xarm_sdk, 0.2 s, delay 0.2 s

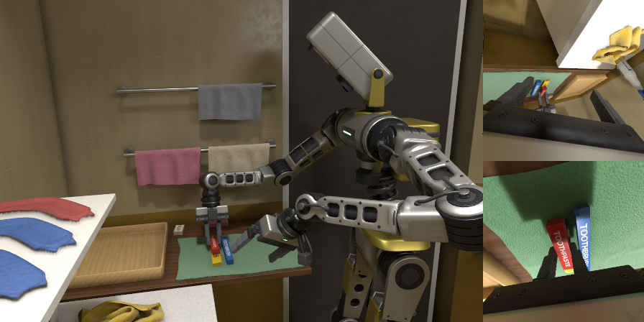R 538 -69 39, -4 25 -97, -98 -17 0, 26. L 409 239 154, 61 -38 -70, 79 41 46, 110. Base. Camera 438 1022 571, 0 -97 -23, -100 1 -3
right.set_servo_cartesian([538.3, -69.3, 38.7, -179.9, 14.9, -80.0])
right.set_gripper_position(199)
left.set_servo_cartesian([408.8, 238.7, 153.6, 146.6, 32.9, 97.6])
left.set_gripper_position(850)
base.move(0.0, 0.0, 0.0)

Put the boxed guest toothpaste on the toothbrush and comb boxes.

right.set_servo_cartesian([537.1, -68.9, 35.7, -180.0, 14.9, -80.1])
right.set_gripper_position(155)
left.set_servo_cartesian([408.9, 238.7, 153.5, 146.6, 32.9, 97.6])
